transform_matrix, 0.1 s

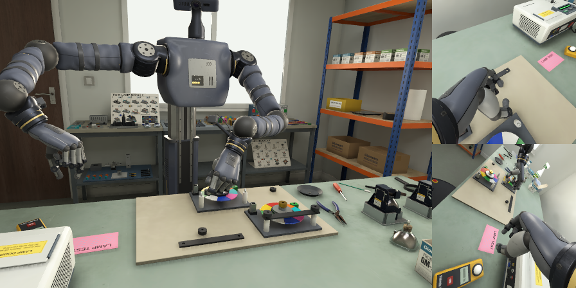R 400 -507 189, 0 0 -100, 34 94 0, 14, tips 15 26 124, 15 68 125, 6 43 74, -10 40 66, -21 39 59. L 481 -155 118, -41 -38 -83, -86 46 21, 18, tips 16 -24 107, 17 -70 108, 6 -44 74, -10 -40 66, -21 -39 59. Base. Camera 1148 -489 444, -85 47 -24, 47 88 3
right matrix: -0.940 0.340 0.004 0.400 0.340 0.940 -0.003 -0.507 -0.005 -0.002 -1.000 0.189; gripper: 0.014; thumb: 0.015 0.026 0.124; index: 0.015 0.068 0.125; middle: 0.006 0.043 0.074; ring: -0.010 0.040 0.066; little: -0.021 0.039 0.059
left matrix: -0.302 -0.863 -0.406 0.481 -0.805 0.458 -0.376 -0.155 0.510 0.214 -0.833 0.118; gripper: 0.018; thumb: 0.016 -0.024 0.107; index: 0.017 -0.070 0.108; middle: 0.006 -0.044 0.074; ring: -0.010 -0.040 0.066; little: -0.021 -0.039 0.059
base: 0.000 0.000 0.000

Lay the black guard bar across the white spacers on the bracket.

right matrix: -0.940 0.340 0.003 0.400 0.340 0.940 -0.002 -0.507 -0.004 -0.001 -1.000 0.189; index: 0.015 0.066 0.125
left matrix: -0.295 -0.910 -0.292 0.511 -0.896 0.370 -0.247 -0.175 0.333 0.189 -0.924 0.123; gripper: 0.019; thumb: 0.017 -0.024 0.107; index: 0.017 -0.071 0.108; little: -0.022 -0.039 0.060
